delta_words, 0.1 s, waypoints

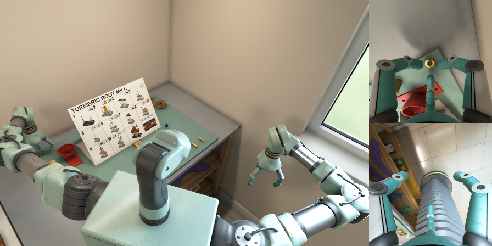R 376 824 606, 0 100 0, -1 0 -100, 102, tips 0 -59 147, 51 30 147, -51 30 146. L -650 954 803, 0 100 1, -72 0 70, 34, tips 0 25 132, 22 -12 132, -21 -13 132. Base. Camera 986, 4 67 75, 100 -6 0

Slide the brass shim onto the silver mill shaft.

R right 0 ccw 1 close 1t500500500i500500500m500500500 L down 4 ccw 12 close 1t500500500i500500500m500500500 B500500499
